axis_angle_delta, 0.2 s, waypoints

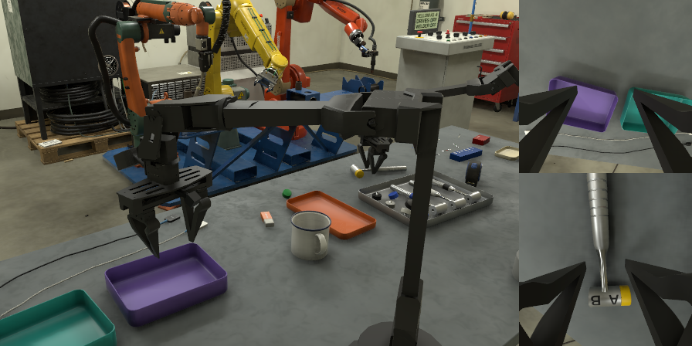R 550 -227 21, 2 3 -100, -83 55 0, 46. L 388 621 186, -3 2 -100, -4 100 2, 66. Camera -165 997 582, 64 -66 -39, -72 -70 1

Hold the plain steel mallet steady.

right position: 0.0 0.0 -0.2; rotation: -0.82 -0.58 -0.01 0.4
left position: 0.0 0.0 0.0; rotation: 0.47 -0.87 -0.11 0.1
